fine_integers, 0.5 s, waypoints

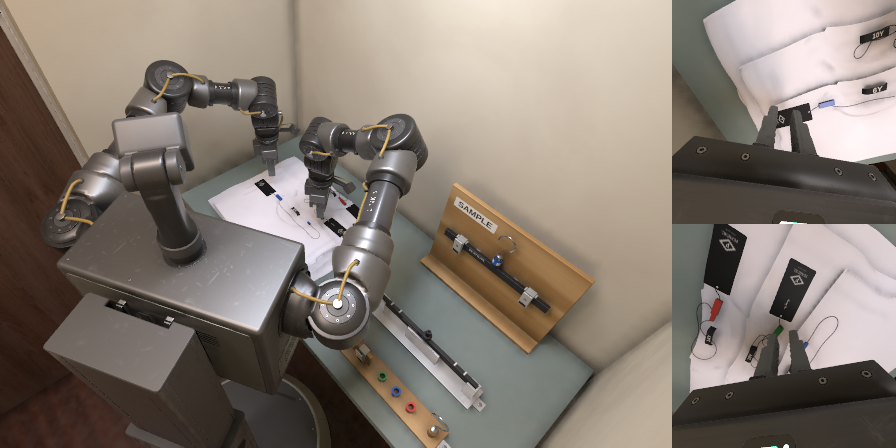R 528 -62 54, 0 0 -100, -99 -17 0, 16. L 618 137 79, 0 0 -100, -87 -49 0, 19. Base. Camera -264 -347 1005, 61 18 -77, 32 -95 3
52836,-6151,5435,-23992,20243,22,1579,61758,13704,7905,-27092,15898,-26,1879,0,0,0

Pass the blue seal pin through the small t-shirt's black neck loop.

51075,-5525,6008,-30970,5179,12,1579,61742,13677,7870,-30220,8612,-20,1879,6,0,0
